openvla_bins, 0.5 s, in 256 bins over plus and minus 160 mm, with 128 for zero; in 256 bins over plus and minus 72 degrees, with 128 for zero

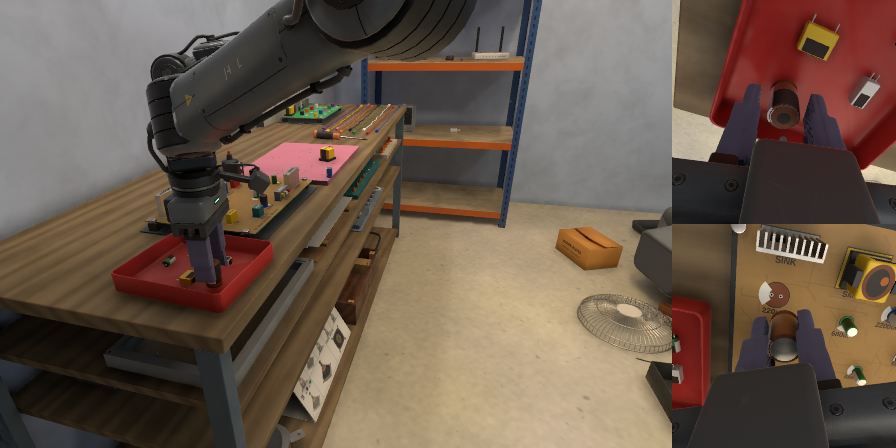R -296 -83 837, -3 90 43, -7 -43 90, 23. L -191 64 633, 2 90 43, 9 -43 90, 39. Base. Camera 1127, -3 -90 -43

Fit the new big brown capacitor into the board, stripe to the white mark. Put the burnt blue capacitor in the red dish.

125 152 133 128 134 132 0 93 101 124 128 128 128 105 128 128 128
